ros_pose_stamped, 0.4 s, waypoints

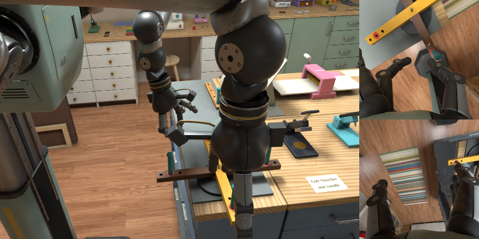R 482 -383 1204, 0 -1 -100, 0 100 -1, 126, tips 0 -75 145, 23 74 147, 0 74 147, -23 74 147. L 390 10 1054, 24 -5 -97, -46 -89 -6, 31, tips 0 25 145, 23 -102 129, 0 -23 147, -23 -103 129. Base. Camera 401 -687 1544, 0 84 -54, 100 -1 -2
right_pose: {position: {x: 0.4823, y: -0.3828, z: 1.2040}, orientation: {x: -0.001, y: 1.000, z: -0.004, w: 0.002}}
right_gripper: {position: 0.1261}
right_thumb: {thumb_x: 0.0000, thumb_y: -0.0753, thumb_z: 0.1451}
right_index: {index_x: 0.0230, index_y: 0.0737, index_z: 0.1467}
right_middle: {middle_x: 0.0000, middle_y: 0.0737, middle_z: 0.1467}
right_ring: {ring_x: -0.0230, ring_y: 0.0736, ring_z: 0.1467}
left_pose: {position: {x: 0.3898, y: 0.0102, z: 1.0544}, orientation: {x: -0.963, y: 0.238, z: -0.123, w: 0.003}}
left_gripper: {position: 0.0306}
left_thumb: {thumb_x: 0.0000, thumb_y: 0.0251, thumb_z: 0.1450}
left_index: {index_x: 0.0230, index_y: -0.1023, index_z: 0.1290}
left_middle: {middle_x: 0.0000, middle_y: -0.0232, middle_z: 0.1467}
left_ring: {ring_x: -0.0230, ring_y: -0.1025, ring_z: 0.1293}
base: {forward: 0.0000, left: 0.0000, turn_left: 0.000}

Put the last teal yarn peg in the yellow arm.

right_pose: {position: {x: 0.4832, y: -0.3816, z: 1.2041}, orientation: {x: -0.001, y: 1.000, z: -0.005, w: 0.002}}
right_index: {index_x: 0.0230, index_y: 0.0736, index_z: 0.1468}
left_pose: {position: {x: 0.4518, y: 0.1635, z: 1.0458}, orientation: {x: -0.991, y: 0.055, z: -0.121, w: 0.017}}
left_gripper: {position: 0.0313}
left_thumb: {thumb_x: 0.0000, thumb_y: 0.0256, thumb_z: 0.1450}
left_index: {index_x: 0.0230, index_y: -0.1019, index_z: 0.1295}
left_middle: {middle_x: 0.0000, middle_y: -0.0235, middle_z: 0.1467}
left_ring: {ring_x: -0.0230, ring_y: -0.1016, ring_z: 0.1297}
base: {forward: 0.0001, left: 0.0000, turn_left: 0.000}
